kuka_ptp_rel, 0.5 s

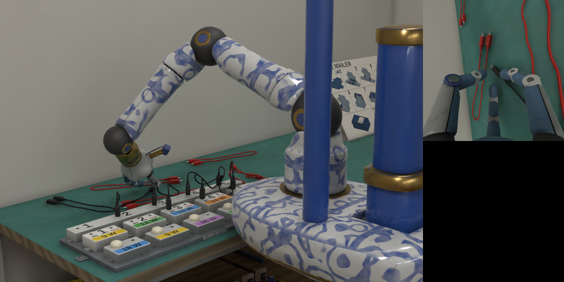R joints -2 61 36 94 -92 78 -35, 599 65 40, 40 -65 -64, -32 55 -77, 27, tips 0 -22 146, 19 11 146, -19 11 146. Torso joints 490. Base. Camera -845 1162 599, 71 -66 -24, -68 -73 -2

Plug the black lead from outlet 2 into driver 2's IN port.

PTP_REL {A1 0.35, A2 2.59, A3 -2.19, A4 -1.59, A5 -2.16, A6 -2.29, A7 0.39}
GRIP(27.8)
